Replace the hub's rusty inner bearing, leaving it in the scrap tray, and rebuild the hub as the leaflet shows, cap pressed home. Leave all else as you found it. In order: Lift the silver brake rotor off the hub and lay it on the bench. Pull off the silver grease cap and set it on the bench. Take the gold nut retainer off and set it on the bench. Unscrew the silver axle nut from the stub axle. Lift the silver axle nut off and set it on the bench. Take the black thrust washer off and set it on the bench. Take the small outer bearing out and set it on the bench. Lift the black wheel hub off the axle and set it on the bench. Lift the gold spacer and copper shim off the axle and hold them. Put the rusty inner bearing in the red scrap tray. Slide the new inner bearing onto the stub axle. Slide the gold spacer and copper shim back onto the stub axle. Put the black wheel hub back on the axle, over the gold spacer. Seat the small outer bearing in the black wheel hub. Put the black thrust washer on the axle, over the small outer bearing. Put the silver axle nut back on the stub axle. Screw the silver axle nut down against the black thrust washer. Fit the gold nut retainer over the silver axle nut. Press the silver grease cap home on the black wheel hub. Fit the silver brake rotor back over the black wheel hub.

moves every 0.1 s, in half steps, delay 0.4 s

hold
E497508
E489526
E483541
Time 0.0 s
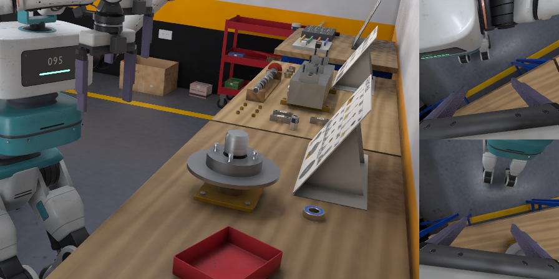C521 R452607564500600500563500578128e382552540 L454595638500600500563500578128e477547707

E483542
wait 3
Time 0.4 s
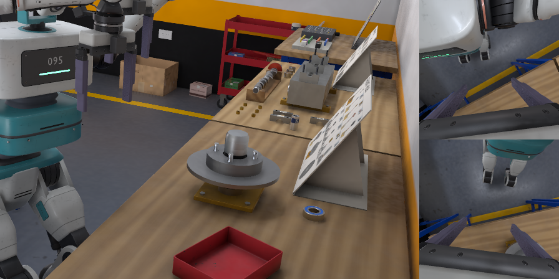C521 R452607564500600500563500578128e382552540 L454595638500600500563500578128e477547707

hold
hold
hold
hold
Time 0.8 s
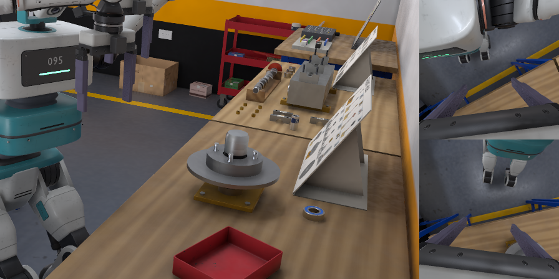C521 R452607564500600500563500578128e382552540 L454595638500600500563500578128e477547707

R500496500 L500496500
R500486500e500486500 L500486500e500486500
R500470500e500468500 L500470500e500468500
R500456500e500458500 L500458500e500458500
R500448500e501456502 L500448500e499456498
R500452500e501456502 L500450500e499456498
R500458500e500456500 L500456500e500458500
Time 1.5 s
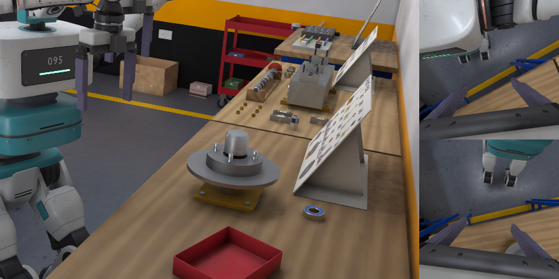C521 R452605564500600500563500578128e382549540 L454593638500600500563500578128e477544707

R500458500e500458500 L500458500e500458500
R500458500e500458500 L500460500e500458500
R500462500e500458500 L500462500e500458500
R500472500e499462496 L500472500e502462503
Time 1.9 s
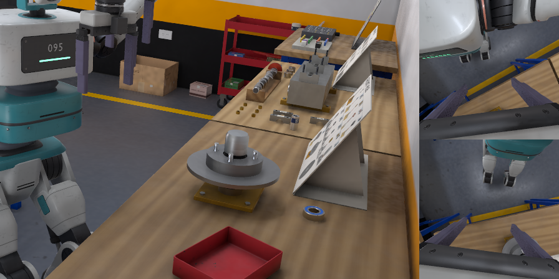C521 R452595564500600500563500578128e382542540 L454583637500600500562500578128e477536707

R500486500e499478496 L500486500e502478503
hold
hold
hold
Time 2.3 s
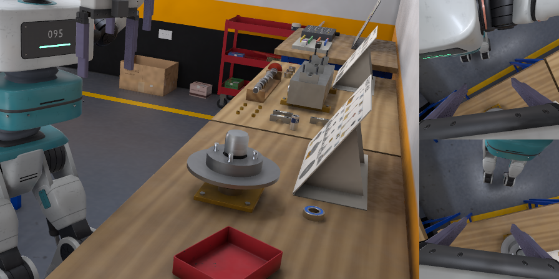C521 R452585564500600500563500578128e382530540 L454574637500600500563500578128e477525707

hold
R496500498504518505500 L507500479504480505500
R493502495509538508500 L513504456506460511500
R494508492513552510500 L518512437508446517500e500484449
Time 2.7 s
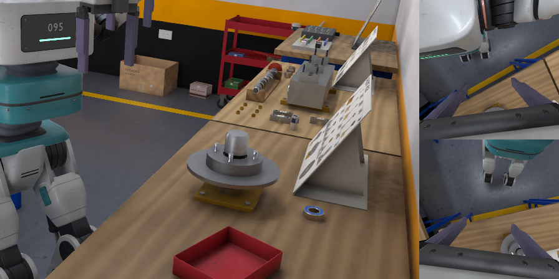C521 R452585564500600500563500578128e382530540 L455573637500600500563500578128e477524707

R493512491516562510500 L519520428508438519500e500488446
R492516493519564511500 L521528424505434519500e507496448
R493522495519564508500 L522536421502432519500e512504454
R495528494519564505500 L520546420498432520500e516510462
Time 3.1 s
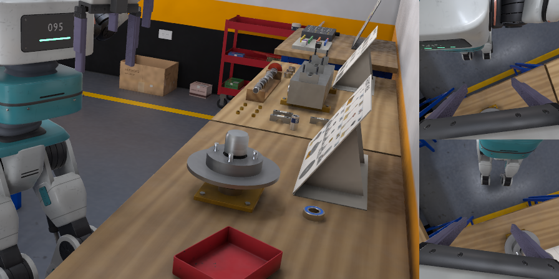C521 R451585563497600505576499565128e382530539 L456574631494600503546500589128e477522699

R495534494520564502500 L520554420496432521500e517516471
R498540494521564501500 L523562417493432521500e520520477
R501544492520566499500 L523570417491434517500e521522481
R503550490519566495500 L525576419490436516500e520522487
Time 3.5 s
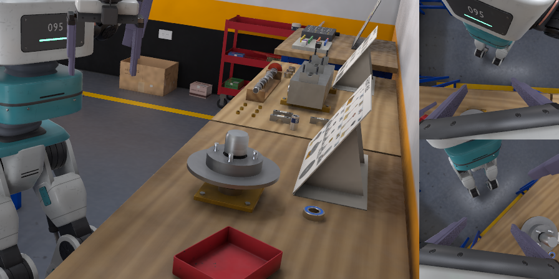C521 R450588562495598519596500527128e380532536 L460579617480598501503500600128e479522691

R501554492519562492500 L524576424487440516500e527530489
R501552492517554492500 L520570435486448511500e529534495
R503544490512544493500 L517558451488460507500
R501524494506526495500 L509532473493478503500
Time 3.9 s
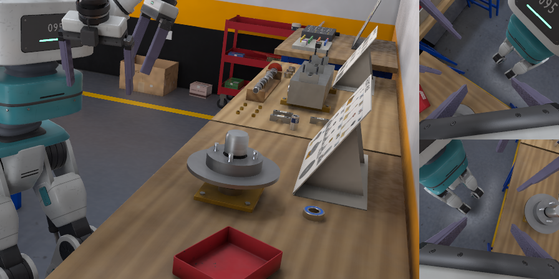C521 R449598560510594534596500472128e366538527 L466595597468593482449499586128e484527683

hold
L500500500
L500500500498500501500
hold
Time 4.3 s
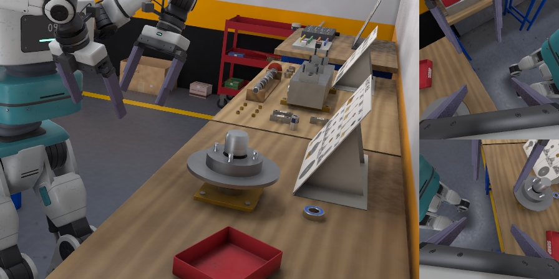C521 R450609558528588537579500439128e356542523 L470609584470589465423499564128e488532681

L500500500
B507500505
B519500515
B532501526
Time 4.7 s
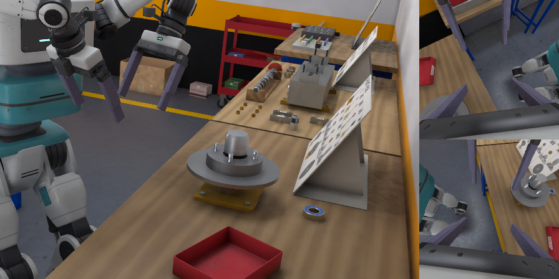C521 R450609558529588537578500437128e356542523 L470609584470588463422500563128e488532681

R506504498 B543501535
L503502500 B552502542
B558502547
B562503549
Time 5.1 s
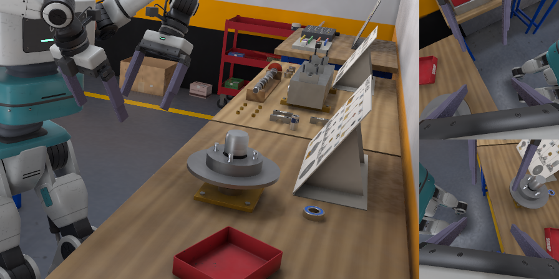C521 R453608558529588537579499439128e361542520 L474609584471588463421500561128e490532682

R501500502 B562503550
B559503548
B554502544
B546502537
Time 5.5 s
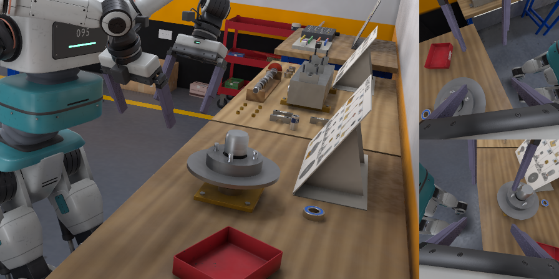C521 R482609555524588540586500449128e394542507 L499609583476588459414500551128e503532683

B536501529
B523501519
B510500509
R496498499 L496498499
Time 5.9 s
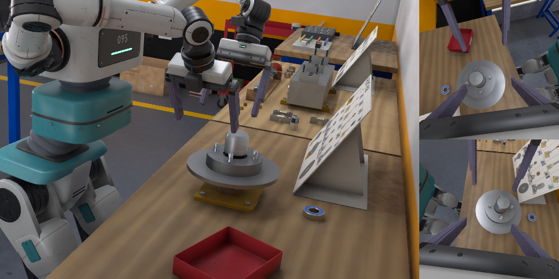C521 R519609556517588544593500464128e444542494 L531609587482588456407500537128e520532686

hold
R499500498
hold
hold
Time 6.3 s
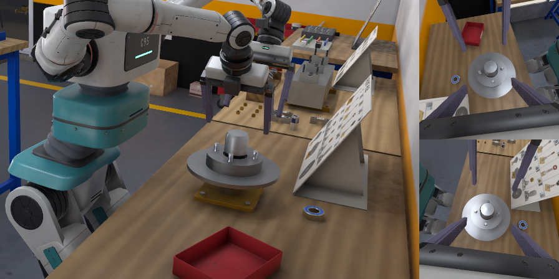C521 R531609558514588545595500468128e454542493 L541609589484588455405499532128e524532687

hold
R499524504 L494524496
R497550509 L490548489
R496566512 L489566485
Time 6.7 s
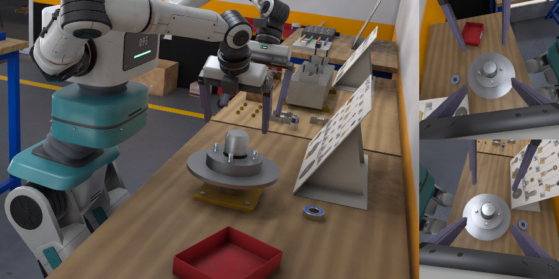C521 R530609558515588545595500468128e454542493 L540609589485588455405500532128e523532687

R496574512 L486572484
R498582513e523520501 L487582485e526532477
R500586513 L491586486e528538476
R499574511e523530499 L494574489e521530476
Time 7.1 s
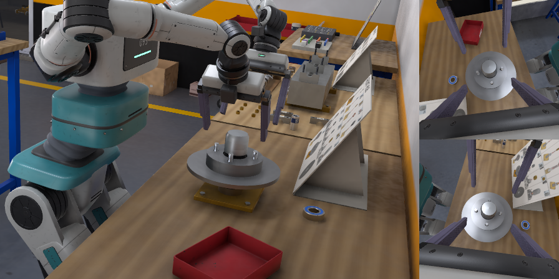C521 R529616559515588544595500468128e455544492 L539616588485588455405500532128e525534686

R501554508e517534494 L495552491e514520478
R504526511e515520499 L496526487e508510480
R506508517 L494508483e504502480
R509500520 L494500481e502498480
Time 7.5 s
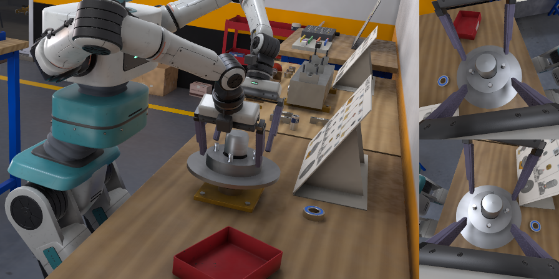C521 R529634562515588544595500468128e460548492 L537634584484588456405499532128e530540680

R511500528502500499490 L491500473497500499490e501498478
R511500528504500499490 L491500473496500499490e501502483
R510500528506500498490 L491500473494500502490
hold
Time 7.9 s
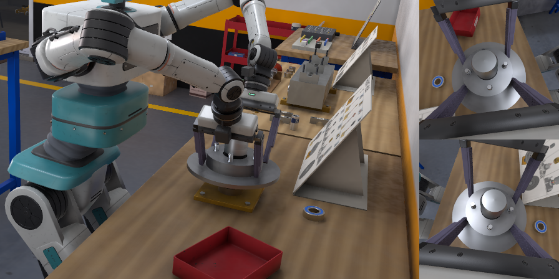C521 R529639563514589543595500468128e463552493 L536639583485589457405500532128e532542676

hold
hold
R511496528 L491498473
R511482528 L491482473
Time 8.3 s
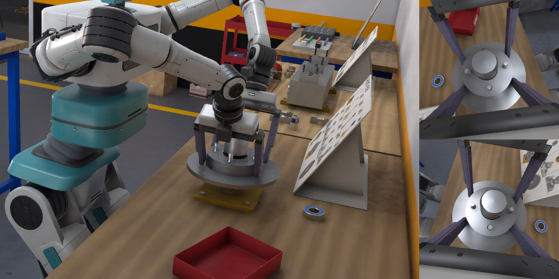C521 R529639563513590541595500468128e464552493 L536639583486590458405500532128e532542675

R511460528 L491462473
R510426528 L491426473492500501500
R511394528 L492392471
R511376528 L492376471
R510374530512502492500e476464504 L492374475
R511384551e488460515 L492382494
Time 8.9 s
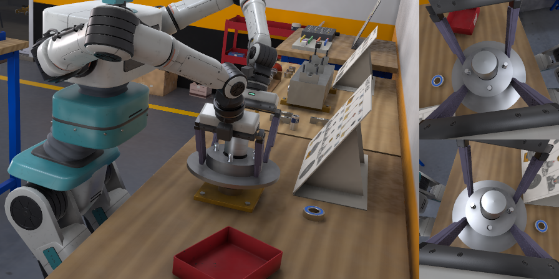C521 R529637564511591540595502468128e464549494 L536637583485591461405498532128e530539675

R509400577e504464526 L490400520
R508430605e521468537 L489430550
R508458624e535470547 L489458567
R507474633e541474554 L488474576
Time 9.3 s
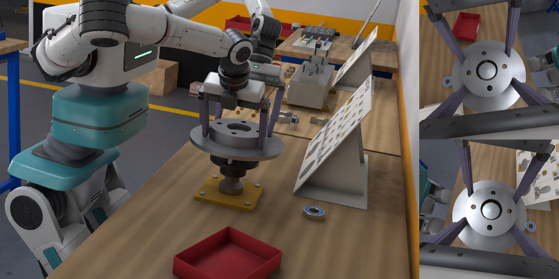C521 R529618564512591540595502468128e460544495 L536618583485591462405499532128e527534679

R509474632e541476558 L488476576e476544605
R509474632e540478563 L488480576e476560603
R509478634 L488484578e472572600
R509488632 L489496575
